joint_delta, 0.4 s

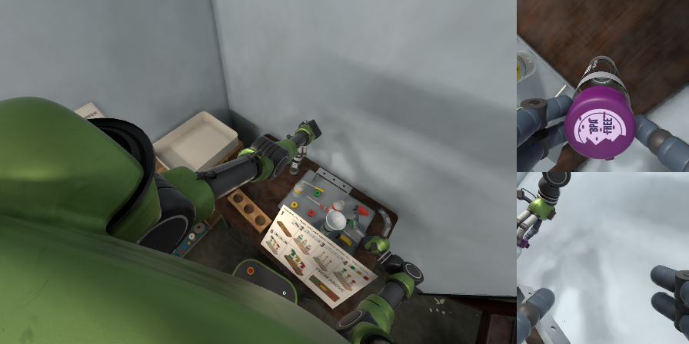R joints 31 2 67 77 -91 -65, 543 -233 277, 78 56 27, 28 -71 65, 76, tips 0 -47 145, 12 46 147, -12 46 146. L joints -9 50 22 -35 -44 -121, 761 159 212, 0 -2 -100, 86 51 -1, 43, tips 0 30 144, 12 -31 146, -12 -31 146. Torso joints 803. Base. Camera 94 33 1043, 45 26 -86, 50 -87 0

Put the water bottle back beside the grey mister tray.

R500500499500500500501t500500500i500500500m500500500 L500503493497503504509t500505500i500494500m500494500
